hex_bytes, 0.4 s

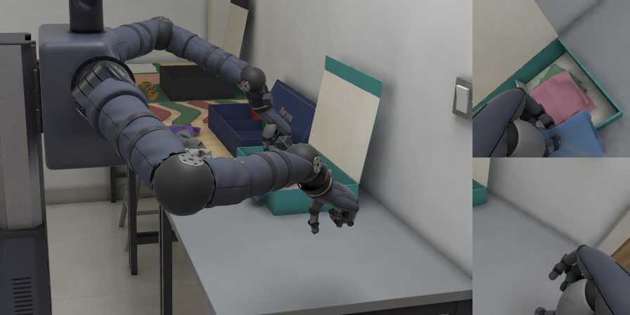R 205 594 1394, -7 95 30, 90 -7 43, 27, tips 15 18 124, 15 76 125, 7 44 74, -10 40 66, -21 39 60. L 111 618 1929, -23 97 -6, -94 -24 -25, 0, tips 13 -39 123, 17 -53 124, 7 -45 63, -10 -43 56, -22 -42 51. Base. Camera 1556, 1 31 95, 100 -2 0

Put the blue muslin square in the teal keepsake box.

800800800800800800B868008008008008008008008008008008008008008008007FA65F8B6783805804FFE800800800800800800800800800800800800800800800800800800
